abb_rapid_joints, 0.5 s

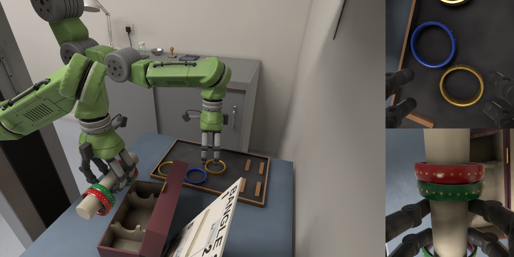R joints -12 -28 83 62 108 161 119, 441 -120 140, 0 -1 -100, 100 3 0, 32, tips 18 -24 146, 18 24 145, -18 24 145, -18 -24 146. L joints -2 15 57 25 49 -118 -30, 611 138 77, 2 -17 -98, -30 94 -17, 76, tips 18 46 147, 18 -46 147, -18 -46 147, -18 46 147. Torso joints 735. Base. Camera 770 -428 536, -30 79 -53, 94 35 -1
T_ROB_R: MoveAbsJ [-12.4,-28.1,83.1,62.2,108.2,160.9,119.2], vmax, fine, tool0;
T_ROB_R: g_MoveTo 32.3;
T_ROB_R: Set_thumb [18.4,-24.2,145.5];
T_ROB_R: Set_index [18.4,24.1,145.3];
T_ROB_R: Set_middle [-18.4,24.2,145.3];
T_ROB_R: Set_ring [-18.4,-24.2,145.5];
T_ROB_L: MoveAbsJ [-1.9,15.3,57.0,25.2,49.4,-117.6,-29.8], vmax, fine, tool0;
T_ROB_L: g_MoveTo 75.8;
T_ROB_L: Set_thumb [18.2,45.9,146.8];
T_ROB_L: Set_index [18.4,-45.9,146.7];
T_ROB_L: Set_middle [-18.4,-46.0,146.6];
T_ROB_L: Set_ring [-18.4,45.8,146.8];
Set_torso [734.5];
Set_base [0.0,0.0,0.0];

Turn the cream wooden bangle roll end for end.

T_ROB_R: MoveAbsJ [-12.4,-28.2,83.0,62.7,108.2,161.0,119.4], vmax, fine, tool0;
T_ROB_R: g_MoveTo 17.9;
T_ROB_R: Set_thumb [18.4,4.9,132.5];
T_ROB_R: Set_index [18.4,-19.5,120.7];
T_ROB_R: Set_middle [-18.4,-18.6,120.5];
T_ROB_R: Set_ring [-18.4,17.7,123.6];
T_ROB_L: MoveAbsJ [-4.8,24.9,48.8,21.2,39.3,-116.4,-27.2], vmax, fine, tool0;
T_ROB_L: g_MoveTo 76.2;
T_ROB_L: Set_thumb [18.1,46.1,146.8];
T_ROB_L: Set_index [18.4,-46.5,146.6];
T_ROB_L: Set_middle [-18.4,-46.2,146.6];
T_ROB_L: Set_ring [-18.4,46.0,146.8];
